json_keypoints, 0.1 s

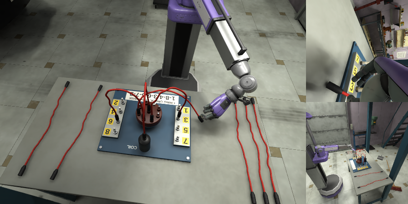R 726 122 74, -23 -53 -81, 92 -39 -1, 28, tips 15 26 121, 24 69 123, 7 69 122, -8 32 79, -18 32 70. Base. Camera 1218 -94 823, -57 -5 -82, -13 99 2
{"arm": {"points": [753.8, 186.0, 172.0, 703.8, 131.3, 74.6, 747.6, 112.5, 74.3], "thumb": [14.9, 26.1, 121.4], "index": [23.6, 68.8, 123.0], "middle": [6.7, 68.5, 122.5], "ring": [-8.5, 31.6, 78.6], "little": [-17.6, 32.0, 70.3]}, "base": [0.0, 0.0, 0.000]}

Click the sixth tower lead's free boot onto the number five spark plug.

{"arm": {"points": [755.2, 187.2, 168.6, 703.9, 130.9, 72.8, 748.0, 112.6, 71.8], "thumb": [14.8, 26.2, 121.4], "ring": [-8.5, 31.8, 77.8], "little": [-17.4, 32.3, 71.1]}, "base": [-0.1, 0.2, 0.000]}
